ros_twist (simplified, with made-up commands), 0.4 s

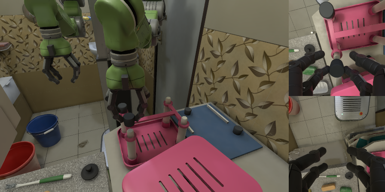R 335 -204 232, 0 0 -100, 0 100 0, 39, tips 18 -28 147, 18 27 146, -18 27 146, -18 -27 146. L 565 16 213, 0 0 -100, 9 100 0, 48, tips 18 32 147, 18 -32 147, -18 -20 150, -18 21 150. Base. Camera 901 2 487, -82 15 -55, 18 98 -1

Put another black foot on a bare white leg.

right_twist: {linear: {x: 0.000, y: 0.000, z: 0.000}, angular: {x: 0.00, y: 0.00, z: 0.00}}
right_gripper: {position: 0.040}
right_thumb: {thumb_x: 0.000, thumb_y: 0.000, thumb_z: 0.000}
right_index: {index_x: 0.000, index_y: 0.000, index_z: 0.000}
right_middle: {middle_x: 0.000, middle_y: 0.000, middle_z: 0.000}
right_ring: {ring_x: 0.000, ring_y: 0.000, ring_z: 0.000}
left_twist: {linear: {x: 0.000, y: 0.001, z: -0.077}, angular: {x: 0.00, y: 0.00, z: 0.00}}
left_gripper: {position: 0.047}
left_thumb: {thumb_x: 0.000, thumb_y: 0.000, thumb_z: 0.000}
left_index: {index_x: 0.000, index_y: 0.000, index_z: 0.000}
left_middle: {middle_x: 0.000, middle_y: 0.000, middle_z: 0.000}
left_ring: {ring_x: 0.000, ring_y: 0.000, ring_z: 0.000}
cmd_vel: {linear: {x: 0.000, y: 0.000}, angular: {z: 0.000}}
